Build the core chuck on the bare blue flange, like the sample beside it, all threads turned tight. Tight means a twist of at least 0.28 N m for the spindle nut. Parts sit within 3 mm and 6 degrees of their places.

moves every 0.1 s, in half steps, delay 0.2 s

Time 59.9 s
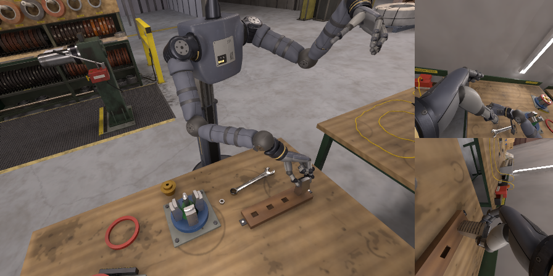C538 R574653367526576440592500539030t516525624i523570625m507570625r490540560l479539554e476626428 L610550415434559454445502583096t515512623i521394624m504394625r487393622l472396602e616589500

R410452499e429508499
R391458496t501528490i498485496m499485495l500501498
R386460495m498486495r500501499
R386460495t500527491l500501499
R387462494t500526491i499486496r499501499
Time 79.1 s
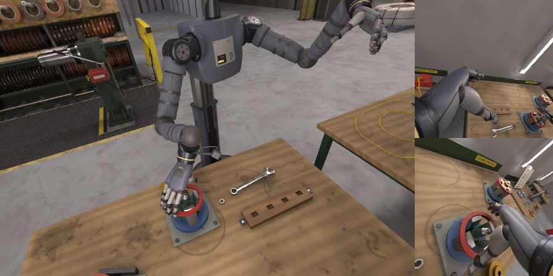C538 R468646351498600499452499412096t515470613i521622613m504623615r487623611l471619591e439628435 L610550415434559454445502583096t515512623i521394624m504394625r487393622l472396602e616589500

R469464525495494490500
R447492544491486477500
R428518560488480466500
R424530563487480461500
R432528554486482462500
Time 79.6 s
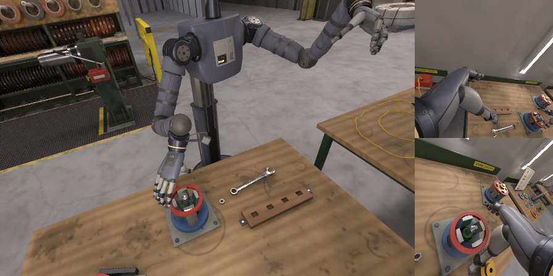C538 R460640358511599494459499409096t515471613i521622613m504623615r487624611l471619590e429630450 L610550415434559454445502583096t515512623i521394624m504394625r487393622l472396602e616589500

R451522539490486472500
R470514524495490482500
R486508510499496490500
hold
R500502500500500500500
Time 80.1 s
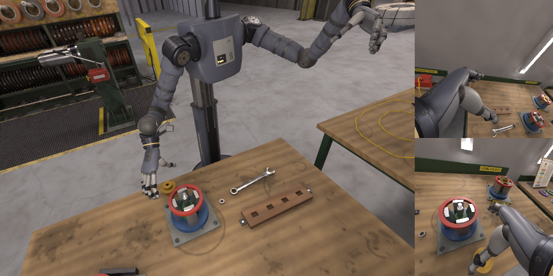C538 R448645369537592488472499404096t515471613i521622613m504623615r487624611l471619590e423631472 L610550415434559454445502583096t515512623i521394624m504394625r487393622l472396602e616589500

R500500500
hold
Rt500502502i499498503m500492502r500498501
Rt501506505i497493506m500462502r500476507l500494506
Rt501511508i495487509m501433484r500436496l503462516
Rt497514508i495486508m502437464r502426469l507429500
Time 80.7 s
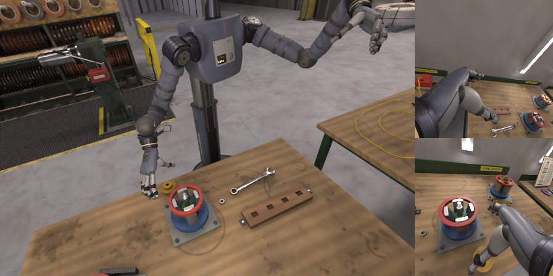C538 R447645369538592489472500404096t515472614i521622615m504617616r487621612l471619590e423631472 L610550415434559454445502583096t515512623i521394624m504394625r487393622l472396602e616589500

Rt500511505m502464461r503450452l507432466
Rt500506502r502482463l504463457
hold
Rm500499497
R499502502t500509501i500496501r500500498l501501495
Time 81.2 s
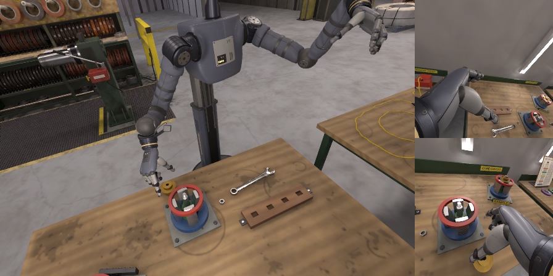C538 R447645369538592489472500404072t515488623i515606623m506544576r490541570l478538566e423631472 L610550415434559454445502583096t515512623i521394624m504394625r487393622l472396602e616589500

R489506510499498494500t500517502i500488502r500500498
R475510520498494489500t500516501i500483501
R455520535497488479500t500513500i500486500
R441532547495482468500t500511500i500488500
R440540552493480462500t500511500i500487500
